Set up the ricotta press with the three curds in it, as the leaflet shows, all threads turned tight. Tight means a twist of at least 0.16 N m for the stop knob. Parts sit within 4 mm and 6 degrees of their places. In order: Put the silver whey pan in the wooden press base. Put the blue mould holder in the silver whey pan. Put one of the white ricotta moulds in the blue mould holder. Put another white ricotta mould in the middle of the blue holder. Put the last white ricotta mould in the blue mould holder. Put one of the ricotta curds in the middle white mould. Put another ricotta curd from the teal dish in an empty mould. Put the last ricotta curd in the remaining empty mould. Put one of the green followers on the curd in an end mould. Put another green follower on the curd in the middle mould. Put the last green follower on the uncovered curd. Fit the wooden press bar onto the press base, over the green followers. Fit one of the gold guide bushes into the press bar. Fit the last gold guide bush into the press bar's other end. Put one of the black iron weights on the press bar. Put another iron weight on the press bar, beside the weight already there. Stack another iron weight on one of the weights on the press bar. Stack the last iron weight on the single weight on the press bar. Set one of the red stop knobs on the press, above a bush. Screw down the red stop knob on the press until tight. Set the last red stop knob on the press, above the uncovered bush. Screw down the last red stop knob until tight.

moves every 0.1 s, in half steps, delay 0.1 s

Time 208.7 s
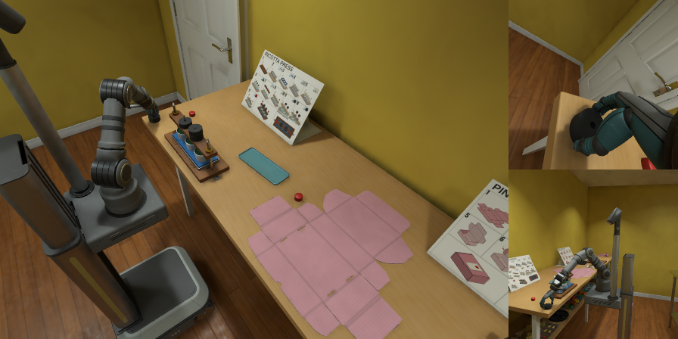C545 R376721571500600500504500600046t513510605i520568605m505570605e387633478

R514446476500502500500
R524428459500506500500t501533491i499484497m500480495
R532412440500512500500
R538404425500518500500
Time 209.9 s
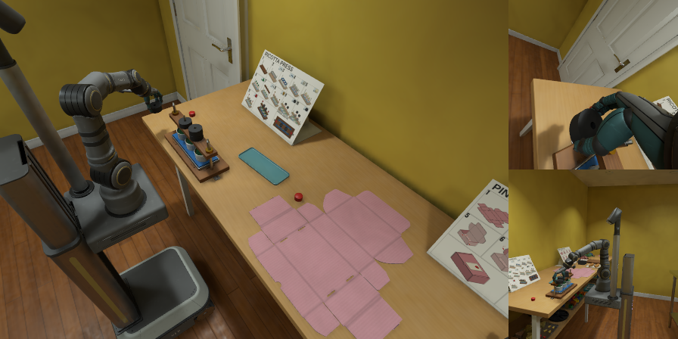C545 R395684537500600501536499593047t513510605i520568605m505570605e382615439

R598442414500528500500
R608452421500526500500
R615462434500522500500t502532492i499485498
R618474447
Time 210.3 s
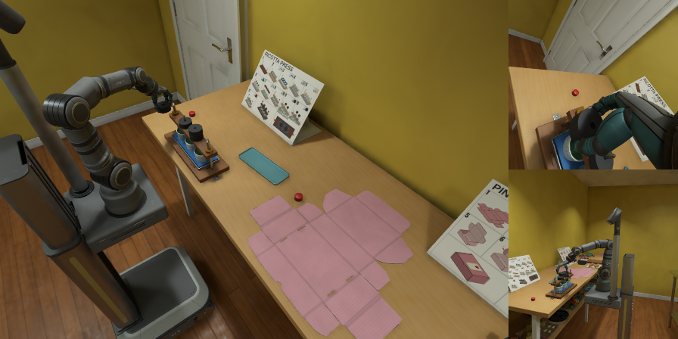C545 R410675524500600501549499587047t513510605i520568605m505570605e377615426

R606484464497508500500
R588494477
R560504486
R535512493
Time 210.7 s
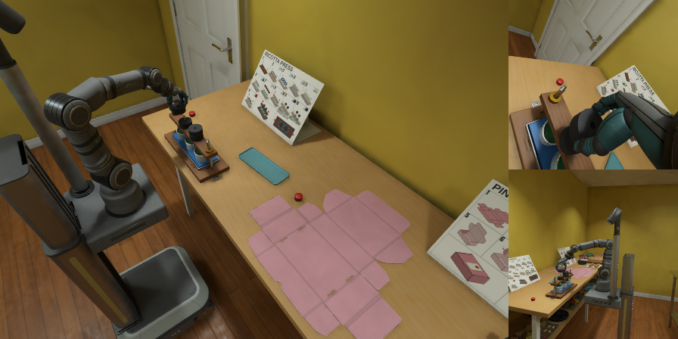C545 R426673518500600500554500584047t513510605i520567606m505570605e378615425

R516512498t501531493i499486498m500482496
hold
hold
R502498499t501530493i499487498
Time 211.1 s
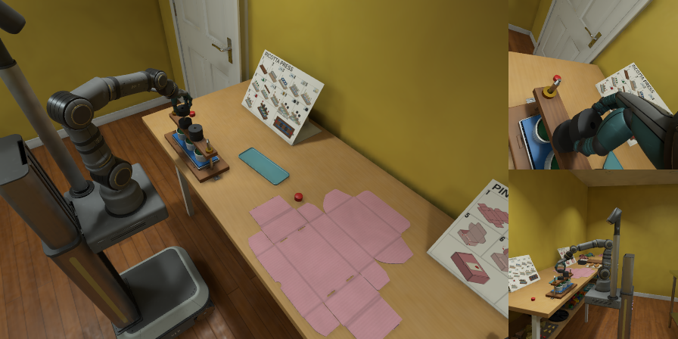C545 R429675518500600499554500584047t513509605i520567606m506570606e379615427

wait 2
R502508499502500499500t502531492i498486497m499482495
R502518499
R500536500
R500546500t502533492i499485498m499481495
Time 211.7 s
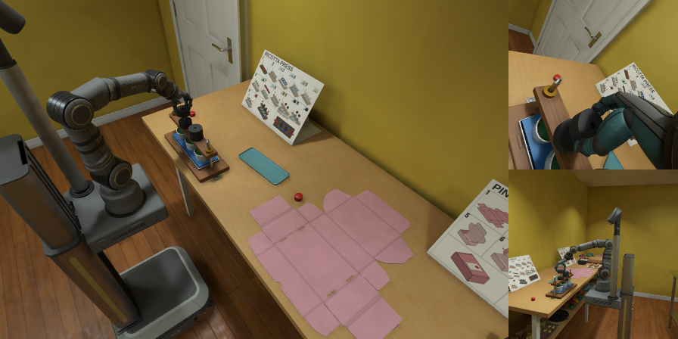C545 R429677517501600500554500584047t513509605i520567605m506569606e379615427

R500544500
R502534499
hold
hold
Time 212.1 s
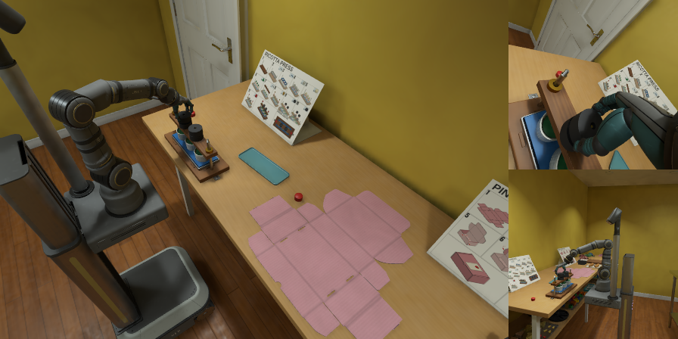C545 R429684518501600500554499584046t513509605i520567605m505569606e380615428

hold
R502498499
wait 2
Rt500517498i500493499m500490498
Rt500499500i500499500m500499500
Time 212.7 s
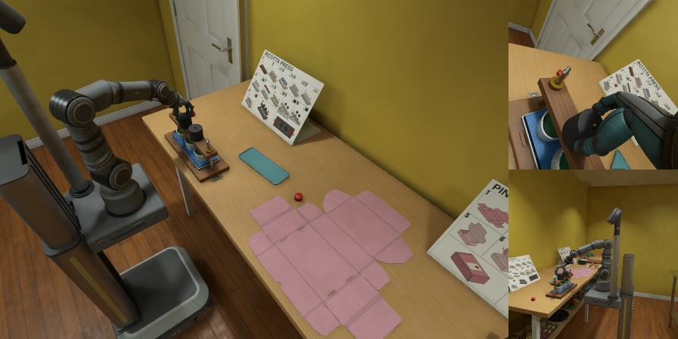C545 R429685518501600500554499584046t513509605i520567605m505569606e380615429

R502496499i500501500m500501500
R502492499t500499500i500502500m500502500
R502484499t500499500i500503500m500502500
R501472502t500498500i500503500m500503500
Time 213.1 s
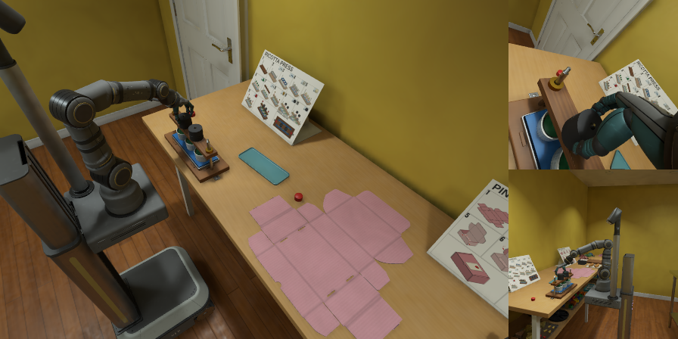C545 R429685517501600500554499584051t513506605i520569605m505571606e380615429

R501464512500502500500t500493500i500508500m500507500
R504460525500504500500t500493500i500508500m500508500
R506462551500508500500m500504500
R509468577500512500500t500499500
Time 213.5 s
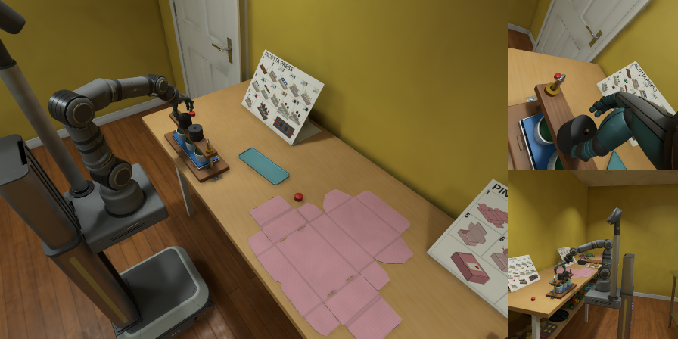C545 R429680519501600500554499584064t513501605i520576606m505578606e380615429

R510484604498514501500
R509502622500518500500
R508522631501520502500
R504536633503522500500
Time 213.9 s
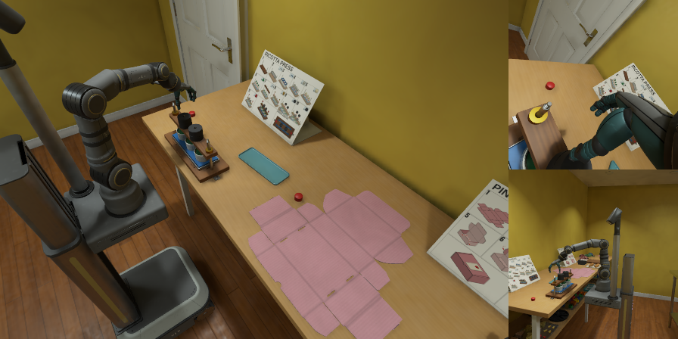C545 R430676533501600499560500580067t513500605i520579606m505579606e386615441

R500550631503522500500
R493560629502524499500
R486572622502524499500
R480582614502522499500
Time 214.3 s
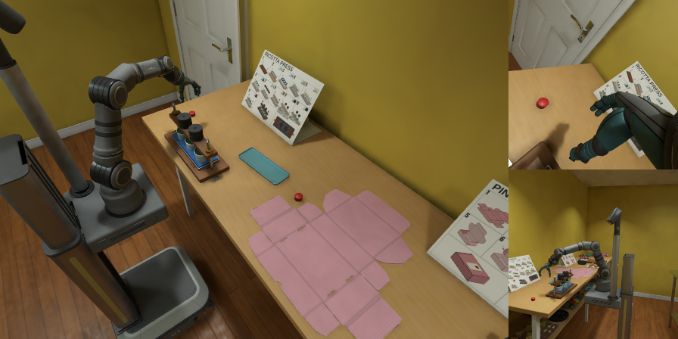C545 R430683555500600499570500571067t513500605i520579606m505579606e393621460

R474592604503520500500
R471600593503520500500
R472604572502518499500
R475604552502514499500
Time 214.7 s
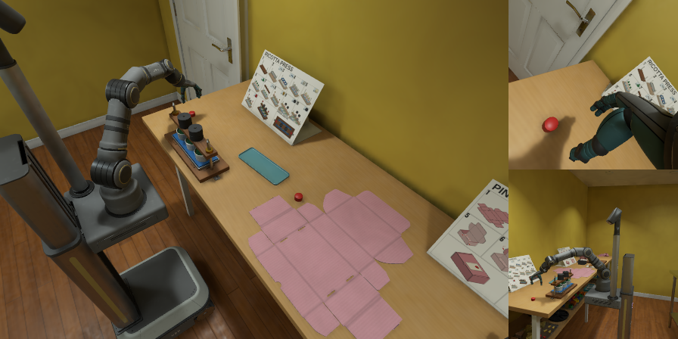C545 R427697573500600499578501562067t513500605i520579606m505579606e394634479

R482590529
R490570513
R498542504
R500520500
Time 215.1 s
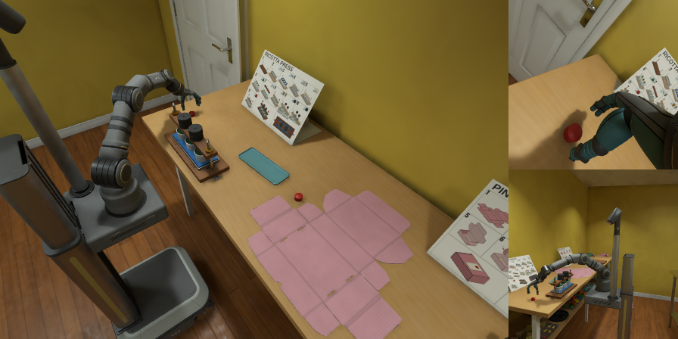C545 R423712580500600500582500557067t513500605i520579606m505579606e391644487

R502506499
hold
hold
R502510499t500501500i500498500m500498500
R500522497t500507500i500492500m500493500
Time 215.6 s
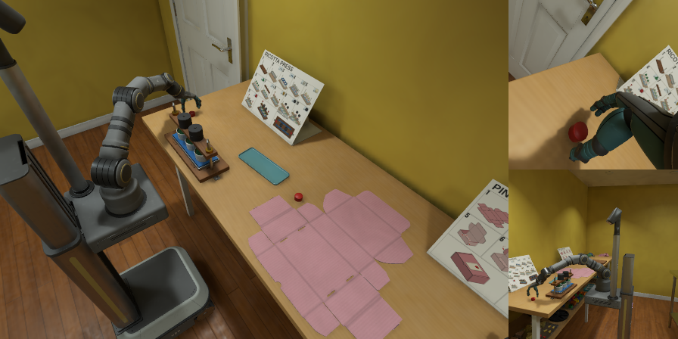C545 R423715580500600500582500557067t513500605i520579606m505579606e391645488

R500530497t500510500i500489500m500489500
R500530497t500504500i500501500m500500499
R502526499t500504500i500499500m500498499
R502520499t500499500i500498500m500497500
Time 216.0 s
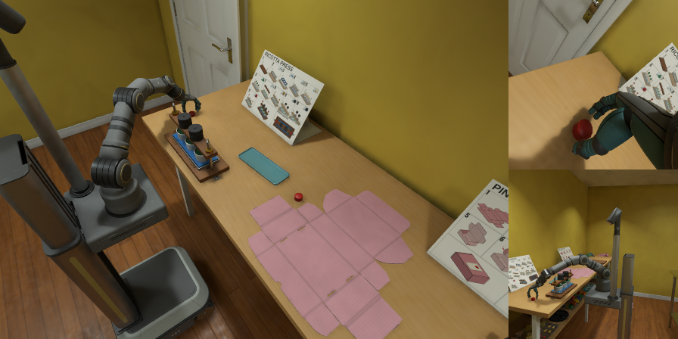C545 R423719580500600500582500557051t513507605i520571606m505571606e391647489

Rt500502500i500497500m500495500
Rt500503500i500497500
hold
Rt500501500i500499500m500498500
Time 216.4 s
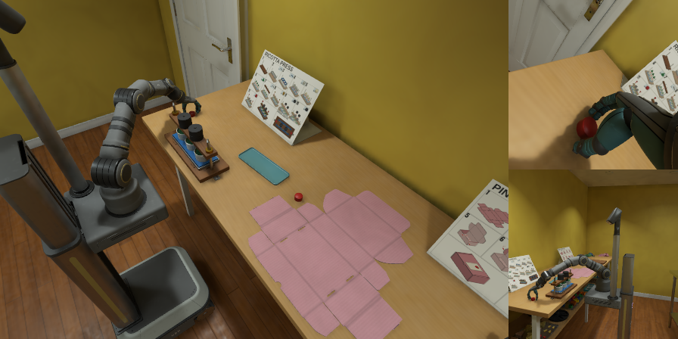C545 R423722580500600500582500557047t513509605i520569606m505568605e391648490

Rt500508499i500496499m500495499
Rt500500499i500499500m500499500
Rt500506499i500496499m500497499
Rt500503500i500496500m500496500
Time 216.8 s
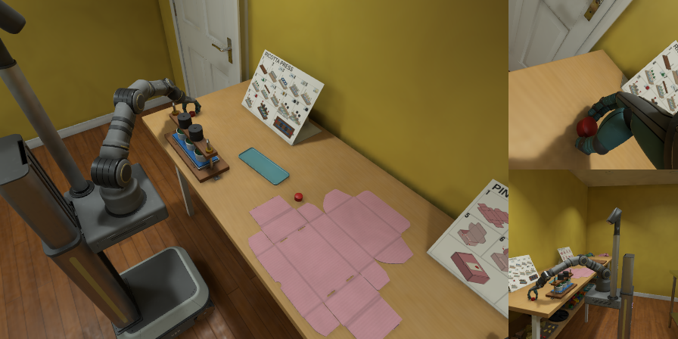C545 R423722580500600500582500557041t513513604i520567605m505565605e391648490

Rt500509500i500490500m500490500
Rt500501500i500499500m500500501
Rt500508499i500496499m500497499
Rt501513497i499495499m500495498
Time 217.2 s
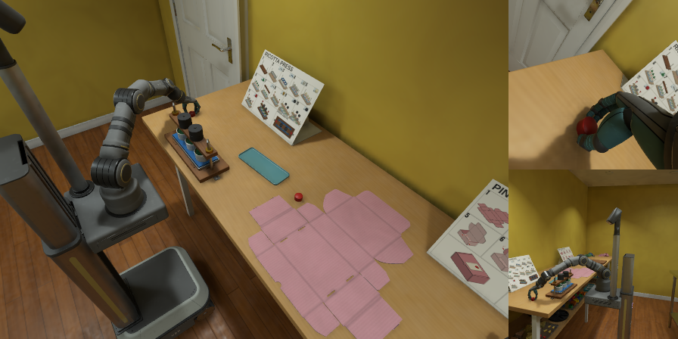C545 R423722580500600500582500557030t513518604i520561605m505560605e391648490

Rt501516497i499492499m500492498
R502496499
R500486497500498500500t501513497i499492499m500492498
R501470494500494500500t501514496m500491497
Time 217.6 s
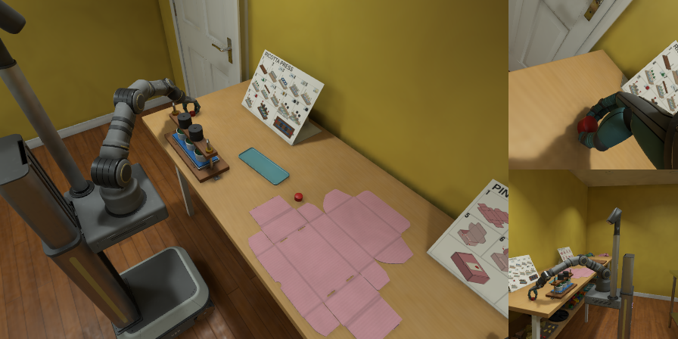C545 R423722580500600500582500557024t513522604i520559605m505559605e391648490

R497446482500488500500
R492422466500480500500
R484400447500472500500
R479386430500464500500
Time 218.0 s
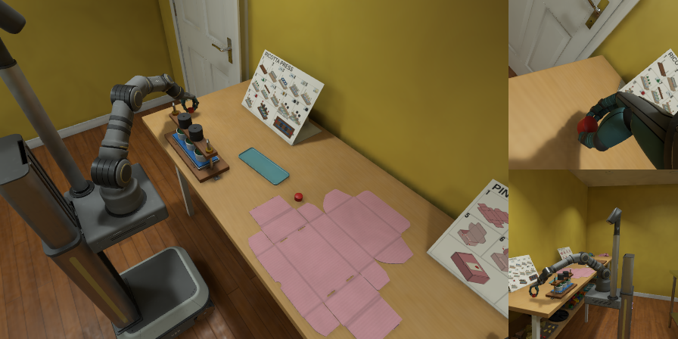C545 R422713577501600500577499563024t513522604i520558605m505559605e391642486

R474380421500458500500
R472380415498452501500
R471382414498452501500
R471384411498452501500
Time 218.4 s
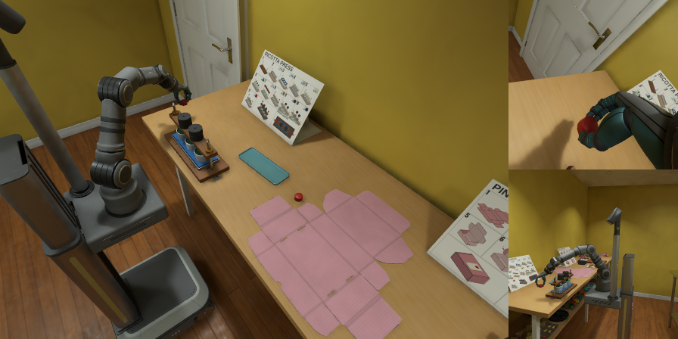C545 R418694565500600500561499580024t513522604i520558605m505559605e392627470

R476392407500454500500
R483404402500458500500
R492426405500466500500
R501448416498476501500
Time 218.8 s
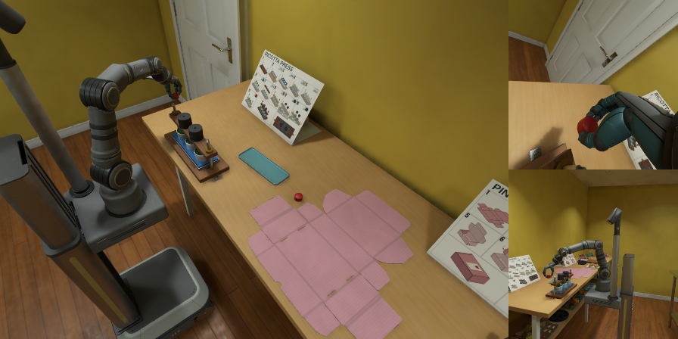C545 R414677550501600501539499592024t513522604i520558605m505559605e389618451

R505474435498484501500
R507496459
R506508478
hold
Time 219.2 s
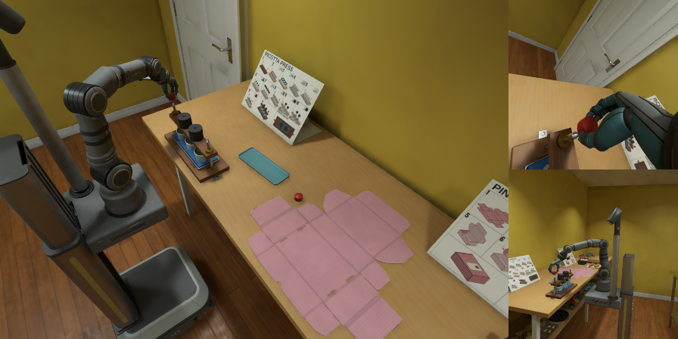C545 R414673540500600501531499595024t513522604i520558605m505559605e384615440

hold
hold
Rt500514496i500493498m499493498
hold
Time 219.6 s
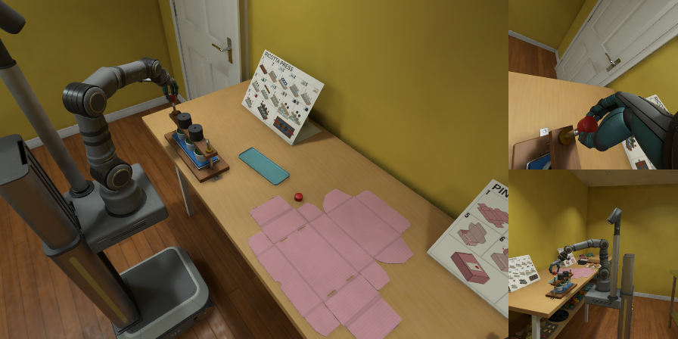C545 R414674539500600500531500595024t513522604i520558605m505559605e384615440

hold
R502504499
R502510499
R502514499
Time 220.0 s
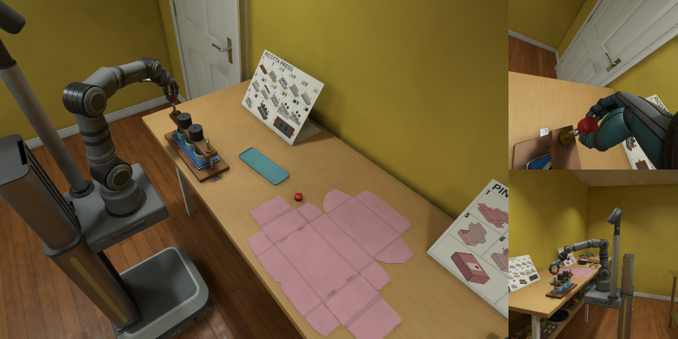C545 R414674539500600500531500595024t513522604i520558605m505559605e384615440

R502514499
R502514499
R502514499
R502514499
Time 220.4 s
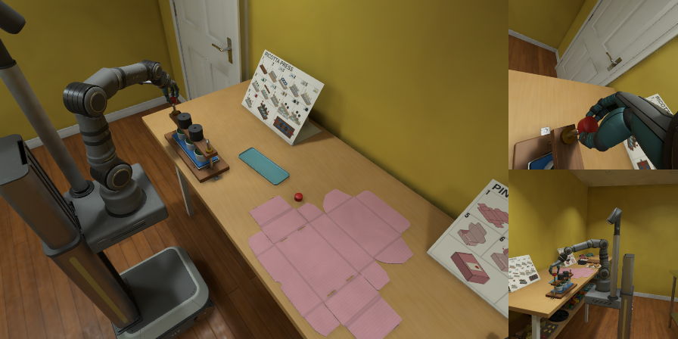C545 R414677539500600500531500595024t512522604i520558605m505559605e384615440

R502512499
R503508500
R503502500500500500500
hold
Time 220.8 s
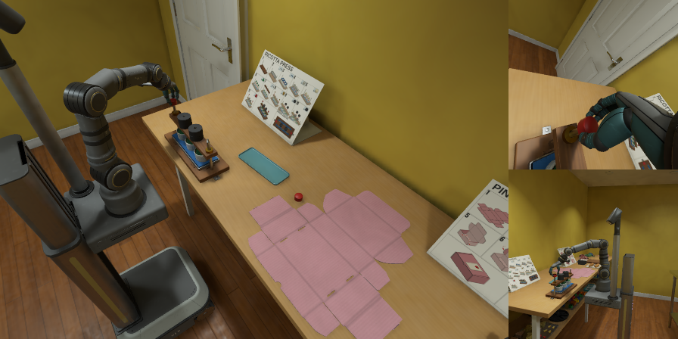C545 R414678539500600500531500595024t512522604i520557605m505558605e384615440

hold
R503500500498514501500
R504500502498534501500
R504500502498564501500
R503500500500588500500
R503500500500608500500
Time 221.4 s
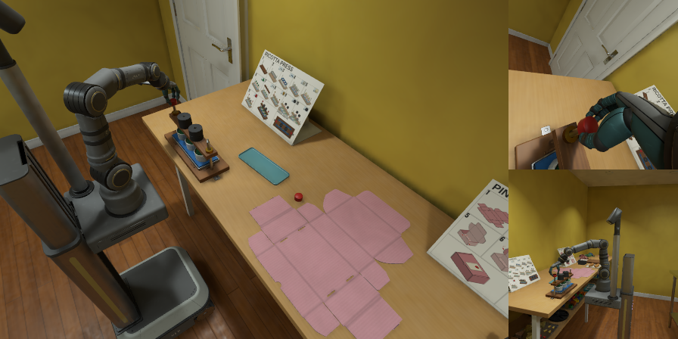C545 R414678539500600499544501590024t512522604i520557605m505558605e384615441

R503500500502620499500
R504500502502628499500
R504500499500632497500
R504500499500632497500t503514496i498493498
